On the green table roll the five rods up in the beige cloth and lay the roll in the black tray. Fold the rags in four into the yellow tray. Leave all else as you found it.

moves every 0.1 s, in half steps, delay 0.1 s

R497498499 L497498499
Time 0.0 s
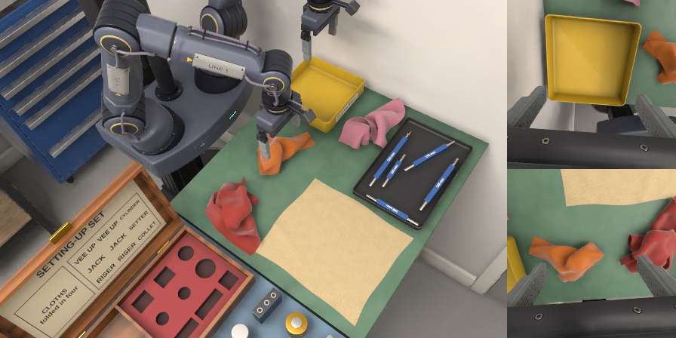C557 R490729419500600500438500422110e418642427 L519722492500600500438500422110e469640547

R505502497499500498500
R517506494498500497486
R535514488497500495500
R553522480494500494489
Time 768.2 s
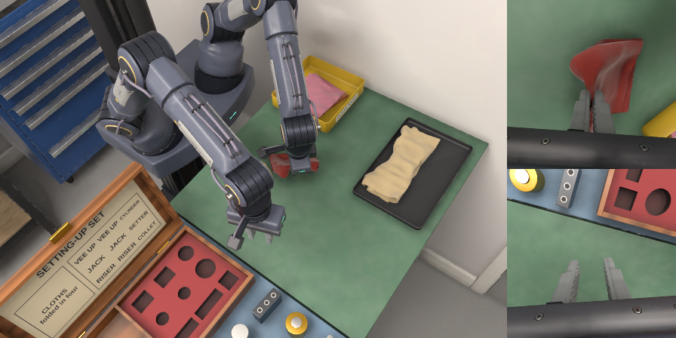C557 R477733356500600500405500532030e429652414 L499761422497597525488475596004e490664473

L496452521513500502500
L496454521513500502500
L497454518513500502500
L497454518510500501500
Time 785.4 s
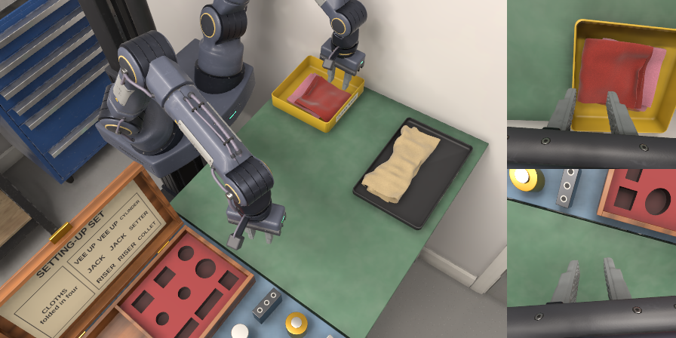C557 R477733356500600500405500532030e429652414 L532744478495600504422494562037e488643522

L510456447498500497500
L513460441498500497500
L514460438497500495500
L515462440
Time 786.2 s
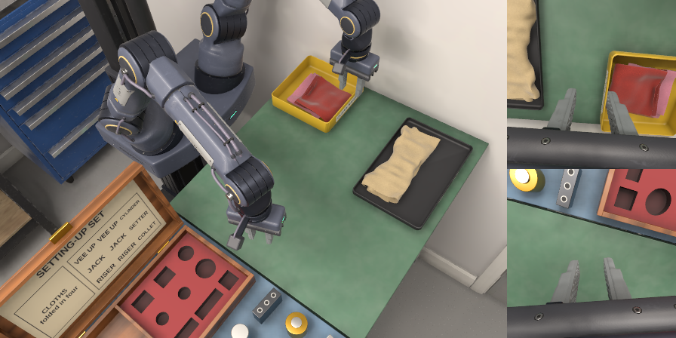C557 R477733356500600500405500532030e429652414 L537729456499600501421499562037e490645513

hold
L498498501
hold
R498498501
R498496504 L495498499
R497494507500500500513 L491494494500500500511
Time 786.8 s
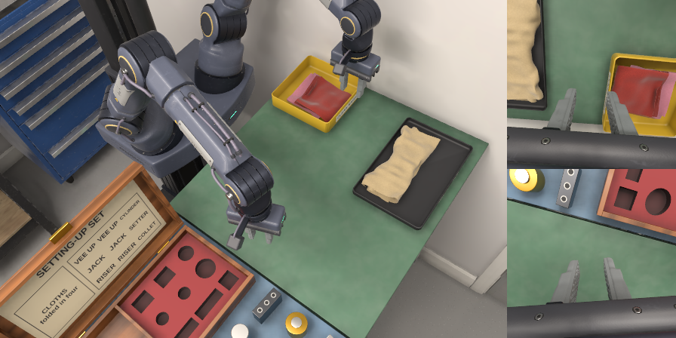C557 R477733356500600500405500532030e429652414 L537729455500600500421499562037e490645512

R497490511 L483490487
R497486511500500500524 L478488483500500500521e488496488
R497482514 L473486479
R498482515500500500531 L470484478500500500514
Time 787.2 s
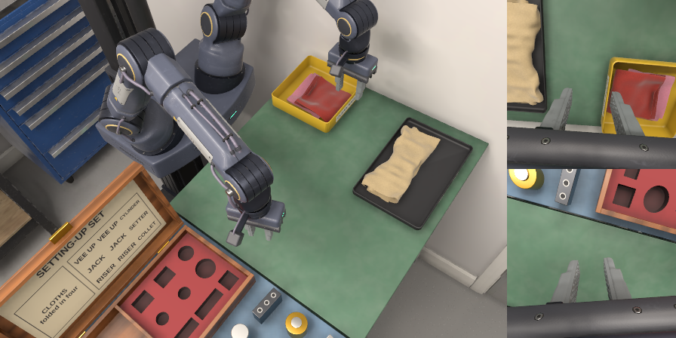C557 R477731358500600500405500532041e428650416 L534727452499600500421499562058e488644511

R499482517 L470484478
R498482515498500501513 L472484477500500500510
R498482515 L471484475
R499482517500500500511e498494515 L469484476500500500510
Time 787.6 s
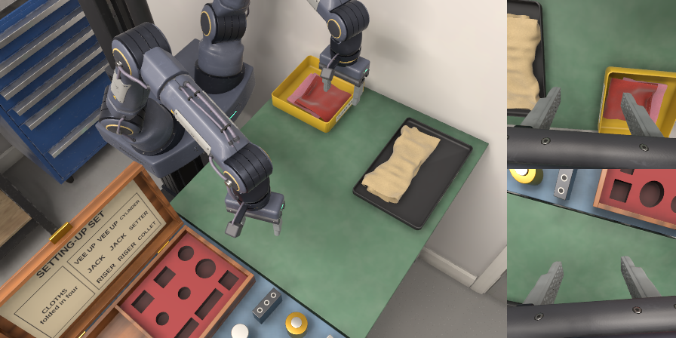C557 R477728360500600500405500532075e426649417 L529724448500600501421499562078e487644510

R497482518 L470484478
R497482518500500500511 L470484478500500500510
R498482515 L472484477
R499482517 L471484475
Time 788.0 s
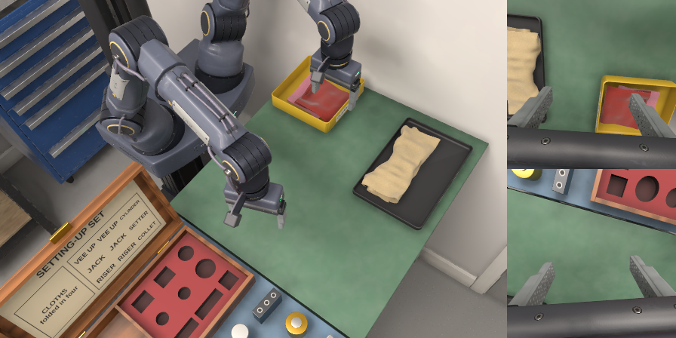C557 R476724364500600499405500532097e425647421 L522721442499600501421499562098e485643507

R498484515 L472484477
R498486515500500500513 L474486481500500500512
R498488513 L480488486
R498492508 L488492491
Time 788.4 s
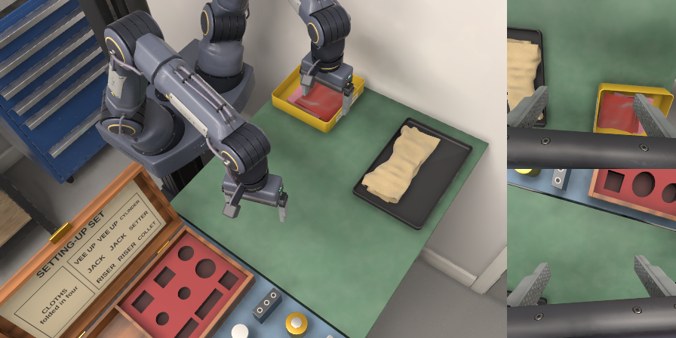C557 R476722366500600499405500532110e423646422 L518718438500600501421499562110e483643506

R498494504 L492496495
hold
hold
hold
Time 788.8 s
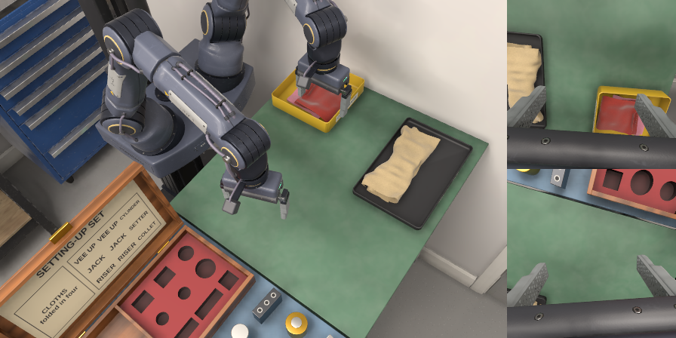C557 R476721367500600499405500532110e423645423 L516718436500600501421499562110e483643505

hold
hold
L498498504
hold
L498498504
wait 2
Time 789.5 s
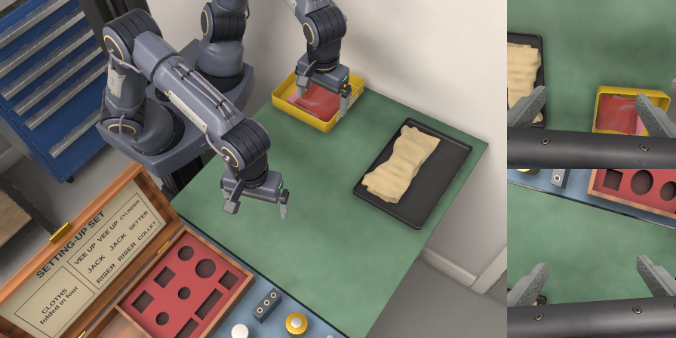C557 R476720367500600499405500532110e423645423 L516718437500600501421499562110e483643506

hold
hold
hold
hold
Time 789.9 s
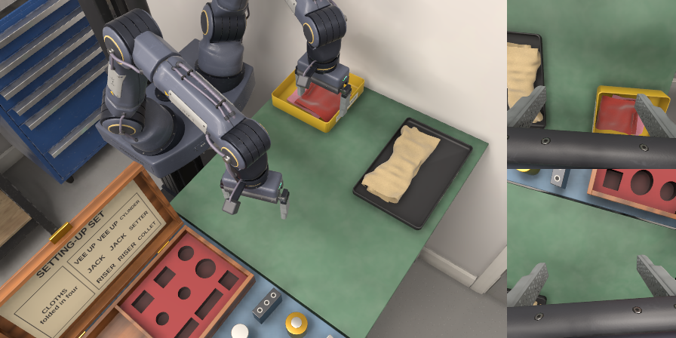C557 R476721367500600499405500532110e423645423 L516717437500600501421499562110e483643506

hold
hold
hold
hold
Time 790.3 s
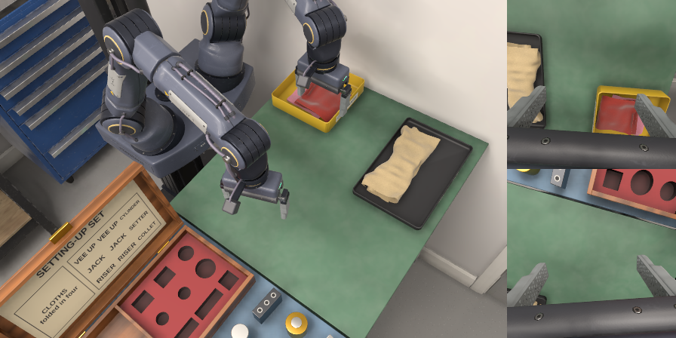C557 R476721367500600499405500532110e423645423 L516717437500600501421499562110e483643506

done
